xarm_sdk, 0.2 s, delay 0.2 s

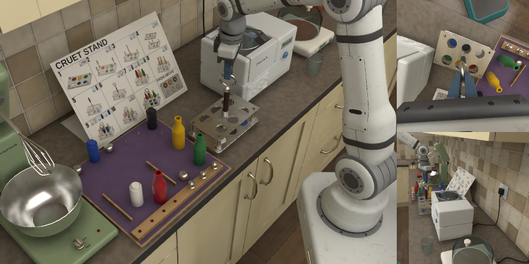R 364 -383 232, 0 -1 -100, 28 96 -1, 7. Base. Camera 449 650 1011, 0 -71 -70, -100 -1 1
arm.set_servo_cartesian([363.9, -382.5, 232.2, -179.4, 0.1, 163.9])
arm.set_gripper_position(56)
base.move(0.0, 0.0, 0.0)

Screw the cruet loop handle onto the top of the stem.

arm.set_servo_cartesian([363.1, -382.7, 233.0, -179.2, 0.0, 139.4])
arm.set_gripper_position(0)
base.move(0.1, 0.0, 0.0)
